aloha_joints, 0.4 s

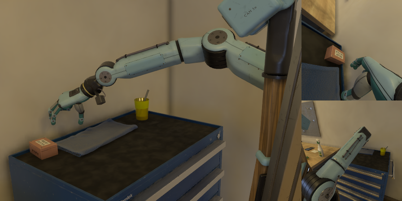R joints -30 66 54 63 -56 22 -24, 687 673 92, 37 22 -90, -17 97 16, 78, tips 15 0 125, 23 93 125, 7 93 125, -10 41 66, -22 39 60. Torso joints 699. Camera -412 508 449, 96 -12 -26, -13 -99 -1
[-0.521, 1.146, 0.938, 1.095, -0.980, 0.379, -0.412, 0.81, 0.015, 0.000, 0.125, 0.023, 0.093, 0.125, 0.007, 0.093, 0.125, -0.010, 0.041, 0.066, -0.022, 0.039, 0.060, 0.699]

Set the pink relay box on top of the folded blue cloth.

[-0.553, 1.316, 1.239, 0.892, -0.909, 0.643, -0.991, 0.81, 0.015, 0.000, 0.125, 0.023, 0.094, 0.125, 0.007, 0.093, 0.125, -0.010, 0.041, 0.066, -0.021, 0.039, 0.059, 0.699]
